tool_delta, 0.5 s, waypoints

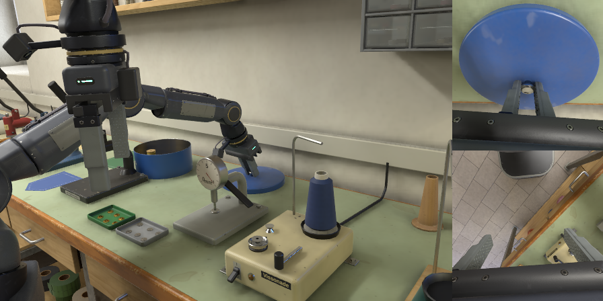R -150 146 457, 0 100 0, -6 0 100, 110. L 56 414 1128, 31 91 28, -67 0 74, 20. Camera 1307, -2 29 96, 100 5 0

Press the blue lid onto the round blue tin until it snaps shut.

R500500500500500500500 L500504490500500500480
